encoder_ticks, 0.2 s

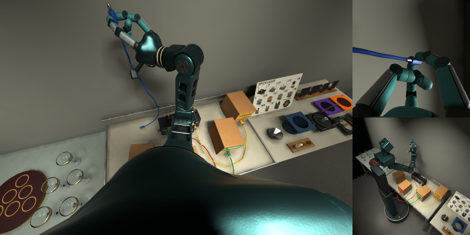R joints 20 45 130 67 -101 -7, 540 70 1551, 58 68 46, -34 -31 89, 24, tips 0 29 106, 16 9 154, -11 7 152. Torso joints 830. Base. Camera 96 -14 1709, 50 -10 -86, -20 -98 0
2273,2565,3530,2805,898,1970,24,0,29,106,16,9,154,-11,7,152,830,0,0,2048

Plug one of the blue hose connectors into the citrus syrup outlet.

2273,2565,3530,2805,898,1970,9,0,30,106,1,0,147,2,-1,145,830,0,0,2048
